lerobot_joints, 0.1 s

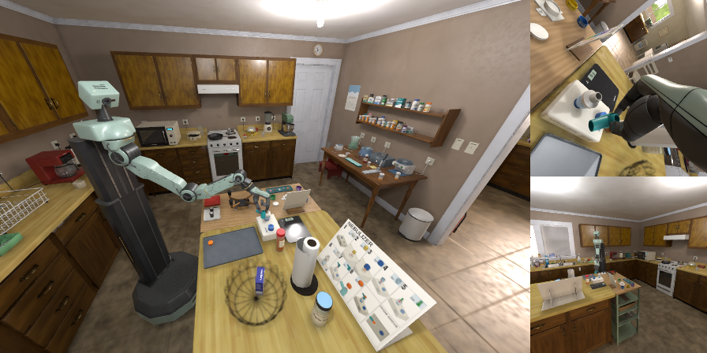R joints -17 47 71 -9 -76 -21, 839 190 1098, 20 -31 -93, 87 49 2, 6, tips 19 38 148, 22 74 150, 8 53 77, -14 50 69. Torso joints 722. Base. Camera 1127 -620 1822, -28 83 -49, 94 33 1
{"j1.pos": -16.7, "j2.pos": 47.1, "j3.pos": 71.1, "j4.pos": -9.0, "j5.pos": -75.8, "j6.pos": -20.8, "grip.pos": 5, "thumb_x.pos": 19.1, "thumb_y.pos": 38.3, "thumb_z.pos": 148.2, "index_x.pos": 21.6, "index_y.pos": 73.8, "index_z.pos": 150.2, "middle_x.pos": 8.4, "middle_y.pos": 52.5, "middle_z.pos": 77.2, "ring_x.pos": -13.5, "ring_y.pos": 50.5, "ring_z.pos": 68.7, "t1.pos": 722.1, "forward.pos": 0.0, "left.pos": 0.0, "turn_left.pos": 0.0}

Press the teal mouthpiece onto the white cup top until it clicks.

{"j1.pos": -17.0, "j2.pos": 49.2, "j3.pos": 71.0, "j4.pos": -2.9, "j5.pos": -76.9, "j6.pos": -28.1, "grip.pos": 0, "thumb_x.pos": 21.2, "thumb_y.pos": 55.6, "thumb_z.pos": 143.4, "index_x.pos": 24.0, "index_y.pos": 57.0, "index_z.pos": 144.9, "middle_x.pos": 8.4, "middle_y.pos": 54.5, "middle_z.pos": 75.2, "ring_x.pos": -13.5, "ring_y.pos": 51.5, "ring_z.pos": 67.7, "t1.pos": 722.1, "forward.pos": 0.0, "left.pos": 0.0, "turn_left.pos": 0.0}
